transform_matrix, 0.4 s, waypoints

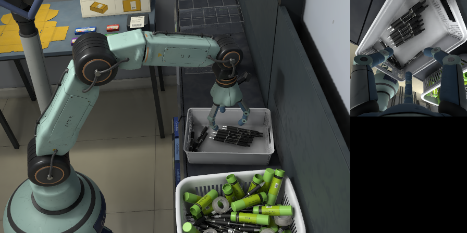R 511 141 132, 1 0 -100, 18 -98 1, 74, tips 0 -45 147, 39 23 147, -39 23 147. Base. Camera 434 -744 1012, -7 72 -69, 100 1 -8
matrix: 0.983 0.184 0.011 0.511 0.184 -0.983 -0.004 0.141 0.010 0.006 -1.000 0.132; gripper: 0.074; thumb: 0.000 -0.045 0.147; index: 0.039 0.023 0.147; middle: -0.039 0.023 0.147
base: 0.000 0.000 0.000

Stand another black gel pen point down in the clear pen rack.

matrix: 0.966 0.255 0.044 0.471 0.259 -0.955 -0.147 0.156 0.005 0.153 -0.988 0.091; index: 0.038 0.022 0.147; middle: -0.039 0.022 0.147
